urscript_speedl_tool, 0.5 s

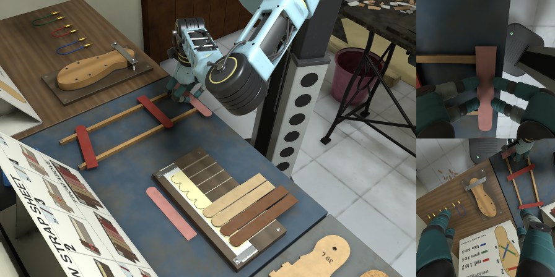R -253 441 970, 0 100 0, 24 0 -97, 112, tips 19 -66 131, 19 66 131, -19 66 131, -19 -66 131. L -9 766 883, 0 100 0, 77 0 64, 16, tips 19 16 108, 19 -16 108, -19 -16 108, -19 16 108. Base. Camera 1590, 5 72 69, 100 -6 0

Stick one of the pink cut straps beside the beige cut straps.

speedl(in_tool([0.000, 0.000, 0.000, 0.00, 0.00, 0.00]), a=5) # right
rq_move(0) # right
set_thumb([0.000, 0.000, 0.000]) # right
set_index([0.000, 0.000, 0.000]) # right
set_middle([0.000, 0.000, 0.000]) # right
set_ring([0.000, 0.000, 0.000]) # right
speedl(in_tool([-0.052, -0.048, -0.049, 0.00, 0.00, 0.28]), a=5) # left
rq_move(255) # left
set_thumb([0.000, -0.005, -0.002]) # left
set_index([0.000, 0.005, -0.002]) # left
set_middle([0.000, 0.006, -0.002]) # left
set_ring([0.000, -0.005, -0.002]) # left
set_base([0.000, 0.000, 0.000])
